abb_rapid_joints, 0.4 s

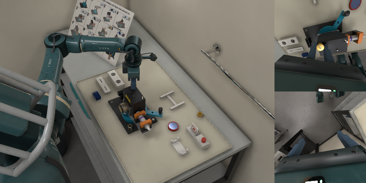R joints 131 48 -104 112 -58 96 -117, 371 -189 1168, 0 0 -100, 0 100 0, 110. L joints 68 98 -65 104 -86 93 10, 327 525 1015, -1 0 -100, 6 -100 0, 24. Torso joints 413. Base. Camera 363 -400 1935, -1 69 -72, 100 2 0
T_ROB_R: MoveAbsJ [131.4,47.7,-103.6,112.1,-58.1,96.3,-117.2], vmax, fine, tool0;
T_ROB_R: g_MoveTo 110.0;
T_ROB_L: MoveAbsJ [68.3,98.2,-64.6,104.0,-86.3,93.4,10.2], vmax, fine, tool0;
T_ROB_L: g_MoveTo 23.7;
Set_torso [412.9];
Set_base [0.0,0.0,0.0];

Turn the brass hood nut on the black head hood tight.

T_ROB_R: MoveAbsJ [131.4,47.7,-103.6,112.0,-58.1,96.3,-117.3], vmax, fine, tool0;
T_ROB_L: MoveAbsJ [66.4,98.2,-63.0,103.6,-85.8,93.0,-42.0], vmax, fine, tool0;
T_ROB_L: g_MoveTo 0.0;
Set_base [0.1,0.0,0.0];
